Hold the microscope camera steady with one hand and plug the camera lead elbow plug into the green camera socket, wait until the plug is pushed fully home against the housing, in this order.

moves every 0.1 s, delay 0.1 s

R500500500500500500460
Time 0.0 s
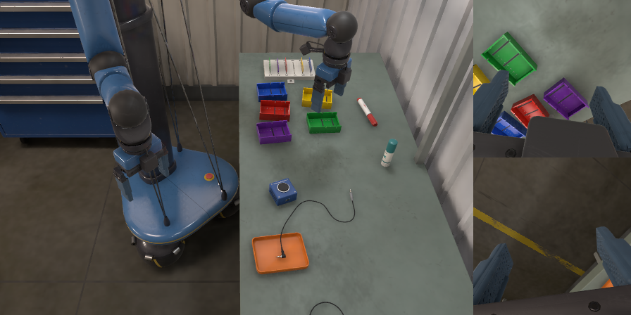C547 R450698412500600500571500570094e421665482 L567698487500600500429500430094e518653548

R503499498499497500460 L499499498500503500500
R507498494498493501460 L499497494499506501500
R511498491497488502500 L498495490499510502500
R515497488496484502464 L497493486498514502500
R520496485494479503500 L496491482498518502500
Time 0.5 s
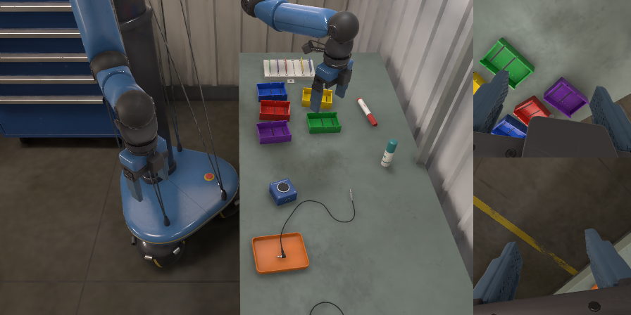C547 R454698409498600496561504579064e423664480 L567696483498600499421498439094e519652547

R525494483493475504500 L495490480497521503500
R527493483493474504500 L495489479496523503500
R528492483493474505500 L494488479496523503500
R529491484493473506500 L493487480496522503500
R530490486493473506500 L493487480496522503500
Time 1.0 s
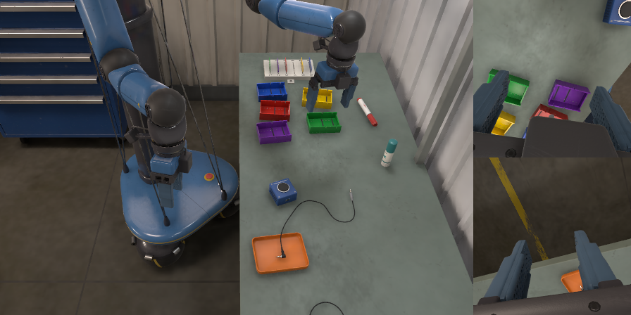C547 R468694399495598482516518597050e430660476 L564691472491599495403490476094e522645540

R530489487493473506500 L493487480496523503500
R531489487493473507500 L492486480495523502500
R532488489493473508500 L491485481495522502500
R533487491493473508500 L490485482495522502500
R533486492493474509500 L490485482494522502500
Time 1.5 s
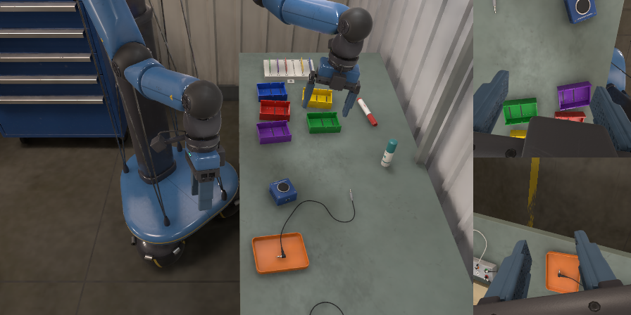C547 R487687391495594466457529586050e442653472 L559682460483598492404485525094e525635531

R534486493493474510500 L490484483494522502500
R535485494493473510500 L490483483494521502500
R535484496493473510500 L489484483493521502500
R535483498492474511500 L489483484493522502500
R536482499492474511500 L488482484493522502500
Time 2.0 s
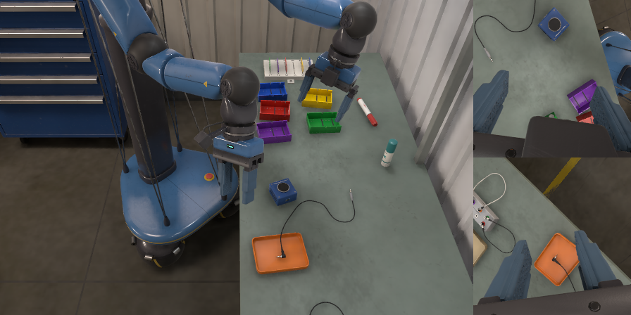C547 R507679388497587451416525549050e453646472 L553674450475596489424487564094e526625525

R537481500492474512500 L488482485492521502500
R537481502491474512500 L488482486492521501500
R535483504492476511500 L488483487493519501500
R530484504493480510500 L489485489494516501500
R524487504494484509500 L491488491495513501500
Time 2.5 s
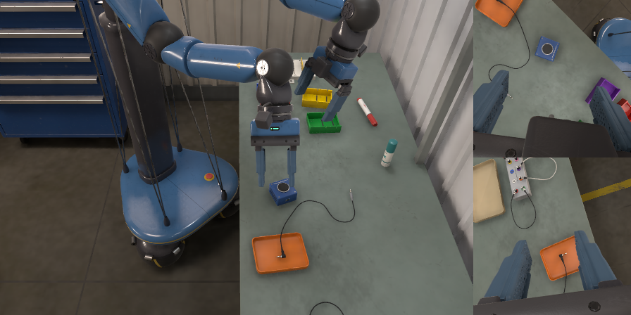C547 R526670389504579439400507503050e462640473 L546664443468594487454496588094e525616520

R519490504495487507500 L493490494496511501500
R511493502497492504500 L496493496497507501500
R504497501
hold
hold
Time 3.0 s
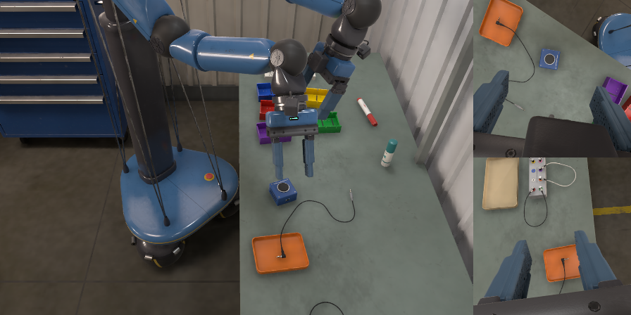C547 R532667390507577436401500490050e465638474 L544662441465593487464500593094e526613518

hold
R500502501 L500502501
R500506501e500507500 L500507501e500509501
R500511500e500513500 L500511500e500514500
R500515500e500517500 L500515500e500517500
R500518500e500519500 L500518499e500519500
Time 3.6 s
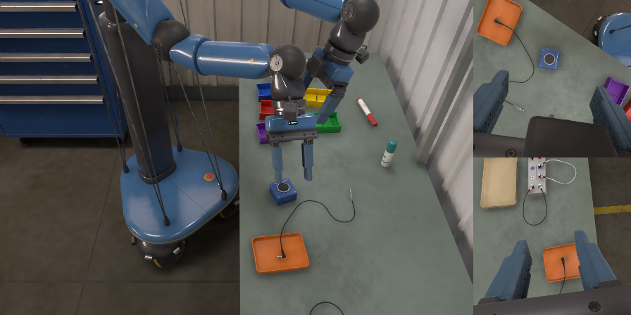C547 R532671390507577436401500490050e465642474 L544666441465593486463500593094e526618518

R500523500e500522501 L500523500e500522500
R500526500e499523501 L500526500e500524501
R500526500e499523501 L500526500e500523501
R499524500e499523501 L499524501e500523500
R499521500e500521501 L499520501e500522500
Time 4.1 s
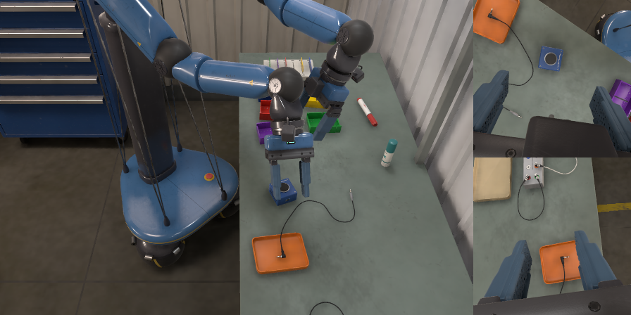C547 R532684390507577436401500490050e465653474 L545679441465593486463500593094e525628518

R500520501e500520500 L500520500e500521500
R500520501e500521500 L500520500e500521500
R500521500e500521500 L500521500e500521500
R500521500e500521500 L500522500e500522500
R500521500e500522500 L500521500e500522500
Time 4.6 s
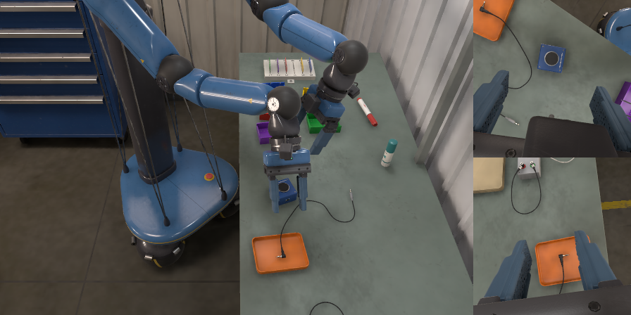C547 R532697390507577436401500490050e465667474 L544692441465593486463500593094e525642518

R500521500e500522500 L500521500e500523500
R500521500e500522500 L500521500e500522500
R500521501e500522501 L500521500e500522500
R499521501e500522501 L499521501e500523500
R499521500e500521500 L499521501e500522501
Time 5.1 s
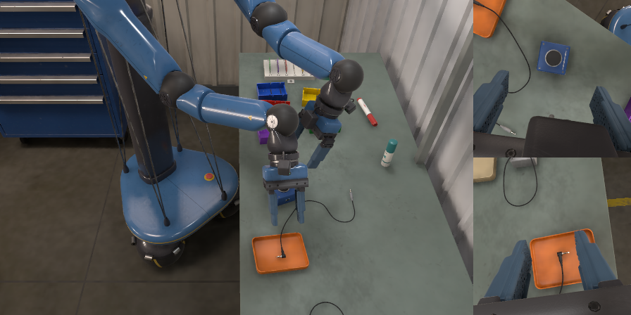C547 R532710390507577436401500490050e465679474 L544705441465593486463500593094e525655518

R500520500e500520500 L500520500e500521500
R500521500e500521500 L500521500e500521500
R500520500e500521500 L500520500e500521500
R500521500e500521500 L500521500e500521500
R500521501e500521501 L500521500e500522500
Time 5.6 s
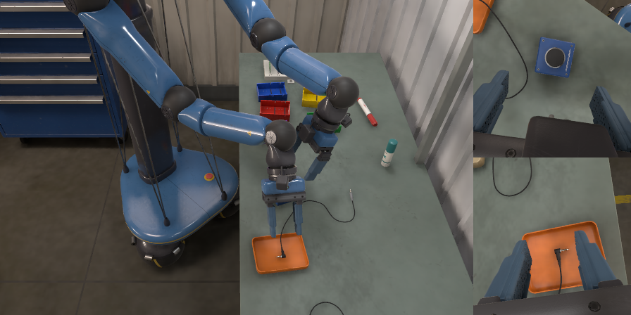C547 R532721390507577436401500490050e465691474 L544716441465593486463500593094e525666518

R500521501e500521501 L500521500e500522500
R500519500e500521500 L500520500e500522500
R500517500e500521500 L500517500e500522500
R499514500e500519500 L500513500e500520500
R499509500e500513500 L500509500e500512501
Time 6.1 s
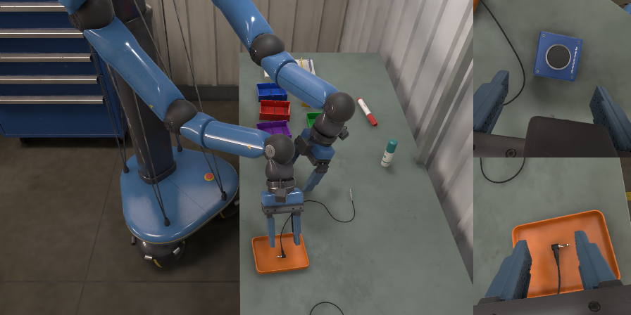C547 R532731390507577436401500490050e465701474 L545726441465593486463500593094e525676518

R500504500 L499504501
L499501501
hold
hold
hold
R499503500500500500468
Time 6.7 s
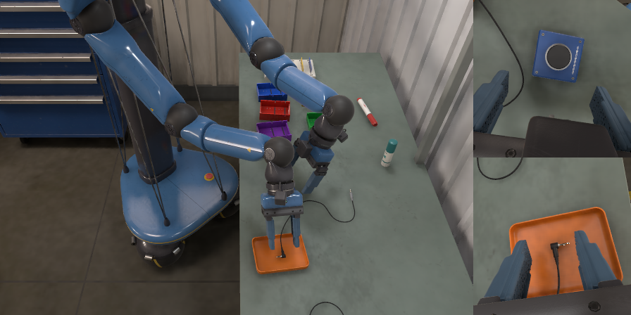C547 R532733390507577436401500490050e465704474 L544728441465593486463500593094e525679518

R499506500
R500508500
R500509499
R500510499
R500509499
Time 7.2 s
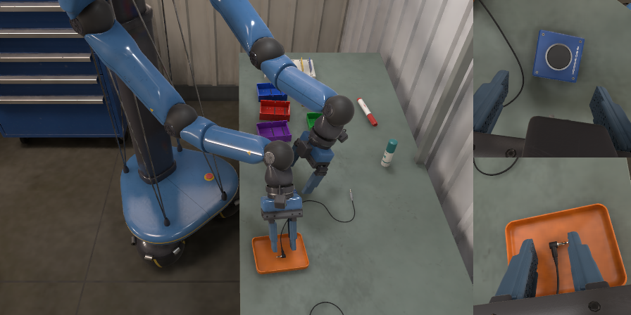C547 R532737390507577436401500490021e464704474 L544728441465593486463500593094e525679518

R500507499499499500500
R500505499
R500503500500500500500
hold
hold
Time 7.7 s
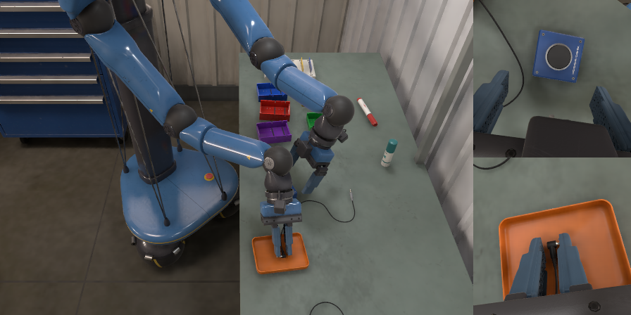C547 R532740389507576436401500489018e464705474 L544728441465593486463500593094e525679518

R500500500500500500482
hold
hold
hold
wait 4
R499492501
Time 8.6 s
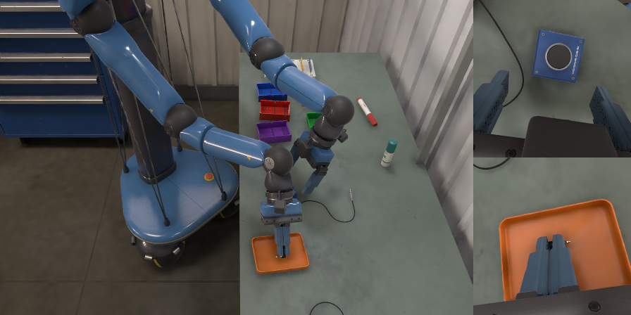C547 R532740389507576436401500489005e464705474 L544728441465593486463500593094e525679518

R499484502501502498500
R498482504505511490500
R497483507510522482500
R495487510514530476500
R494491512516534474500
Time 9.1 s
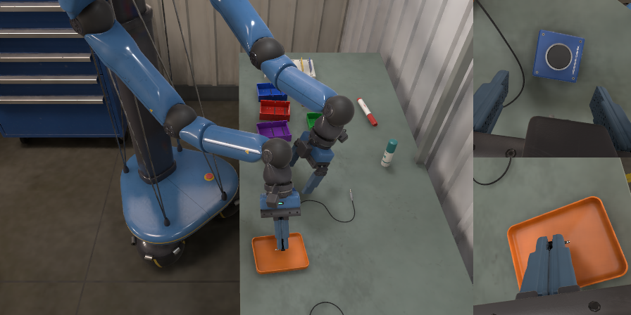C547 R531732392508581442403520513005e464703473 L544728441465593486463500593094e525679518

R493495514517536475500
R493497516518537476500
R493498517518538477500
R492499517518539479500
R492500518518539481500
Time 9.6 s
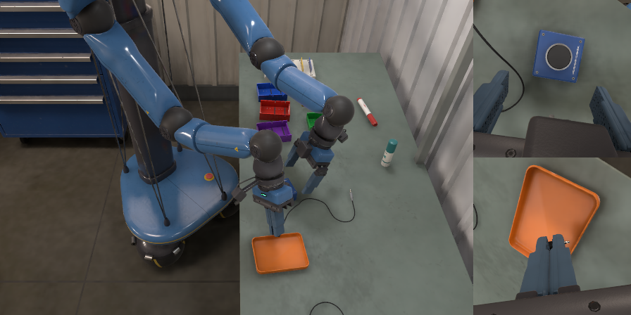C547 R528730399515591461446541574005e461704471 L544728441465593486463500593094e525679518

R492501519518539483500
R492502519519539484500
R493502519520539485500
R492502520520539486500
R492503521520539488500
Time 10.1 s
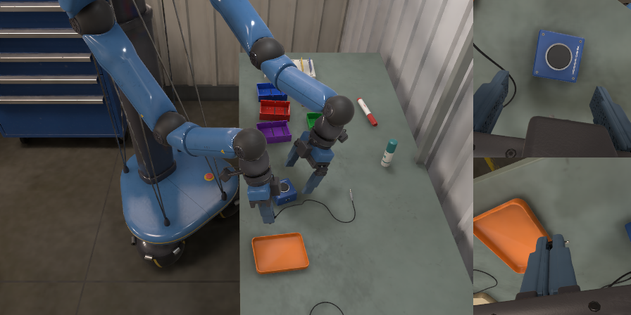C547 R524731410524595480525515596005e456709471 L544728441465593486463500593094e525679518

R493503521521538489500
R493502521522538490500
R493503521523538492500
R494503521523538493500
R494503522524538494500
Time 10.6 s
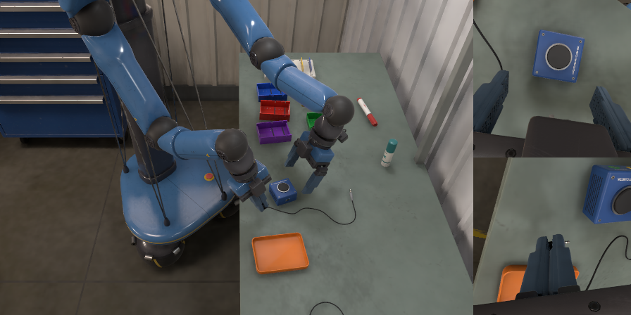C547 R519732421534594497581472551005e450715473 L544728441465593486463500593094e525679518

R495503522524537495500
R496503522525537496500
R496503522526537497500
R497504523527536498500
R499504523527535498500
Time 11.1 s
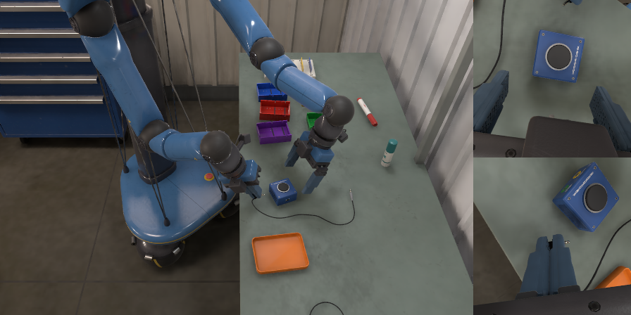C547 R517734435547587512583461461005e441723479 L544728441465593486463500593094e525679518

R501504523528534499500
R502504523528533500500
R506504522525528500500
R509504521520521500500
R513504517511512501500
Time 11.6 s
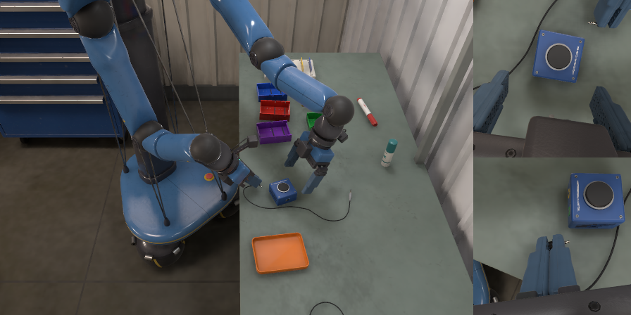C547 R519737447558578523543494410005e436729486 L544728441465593486463500593094e525679518

R517504512
R515503507
R510502502
R505500500500500499500
hold
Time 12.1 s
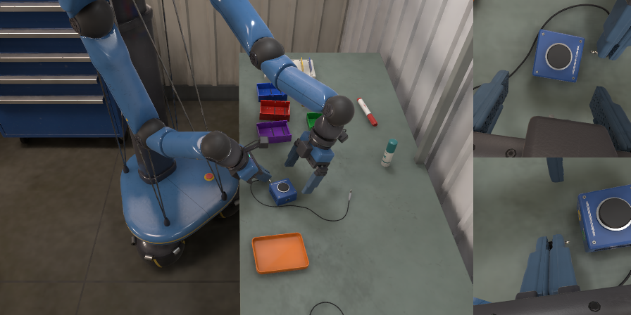C547 R526738452559577523537500407005e438728487 L544728441465593486463500593094e525679518

hold
hold
L498504500
R500499499 L497510500
R501499498 L495514499
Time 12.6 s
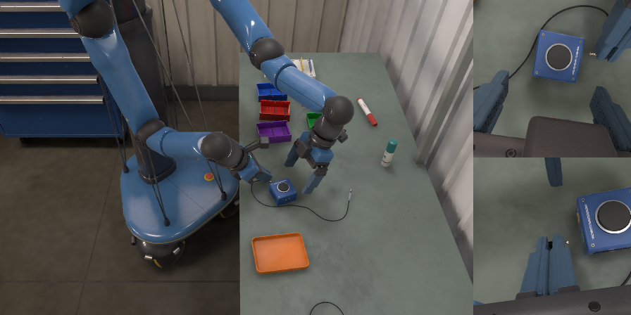C547 R526738452560577523537500407005e438728487 L544729441465593486463500593094e525680518

L494516499499500500484
R501499499 L494517499
R501499499 L494516499
R501499499 L494513499
R500499499 L496511500
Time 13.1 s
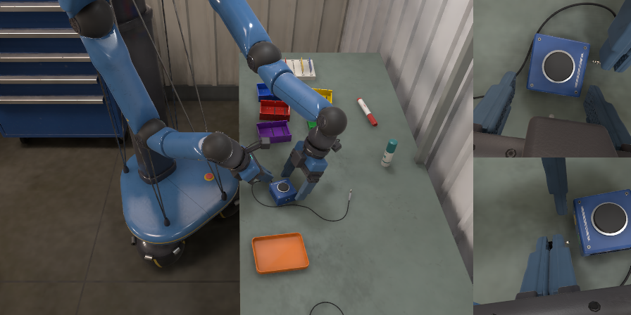C547 R526738451560577523537500407005e439728486 L541737440465593486463500593078e523683519

R500499499 L498506500
L499502500
hold
L500499500500500500460
L500499500500500500460
